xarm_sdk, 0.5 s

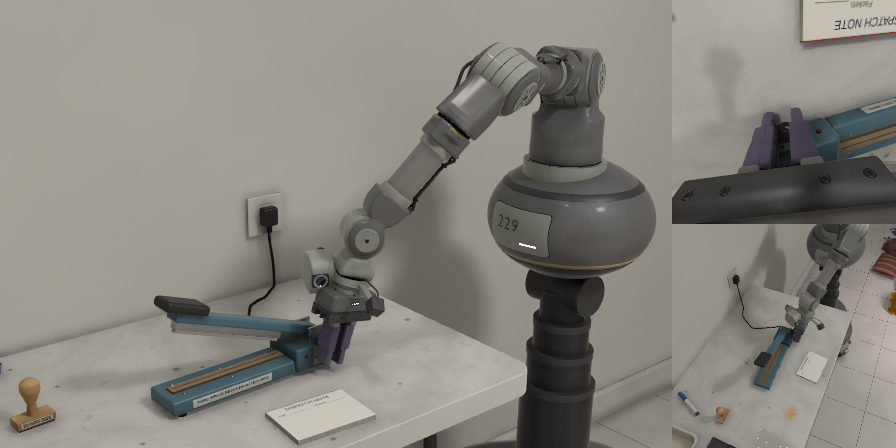R 634 18 32, 21 -12 -97, 98 5 21, 18. Camera 1469 1147 706, -57 -76 -30, -80 60 0
arm.set_servo_cartesian([633.6, 17.8, 32.0, 168.1, 7.5, 91.2])
arm.set_gripper_position(161)

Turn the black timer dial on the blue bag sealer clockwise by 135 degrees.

arm.set_servo_cartesian([631.1, 16.9, 30.1, 144.8, 6.7, 87.9])
arm.set_gripper_position(0)
